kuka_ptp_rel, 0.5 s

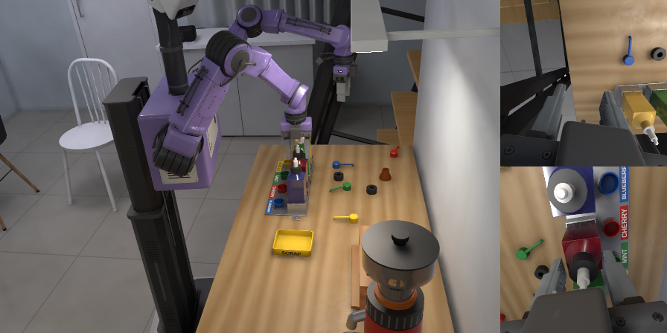R joints 149 -10 44 105 -5 -55 167, 389 38 158, 0 0 -100, -99 10 0, 50. L joints 139 35 30 80 -20 -90 21, 570 320 233, 0 0 -100, -39 -92 0, 46. Torso joints 704. Base. Camera 370 -1279 905, -9 86 -51, 99 5 -10

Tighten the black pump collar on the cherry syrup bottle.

R: PTP_REL {A1 -11.49, A2 9.75, A3 9.25, A4 -0.12, A5 -17.57, A6 -9.24, A7 -41.61}
L: PTP_REL {A1 0.03, A2 0.10, A3 -0.04, A4 0.15, A5 -0.12, A6 0.13, A7 -0.02}
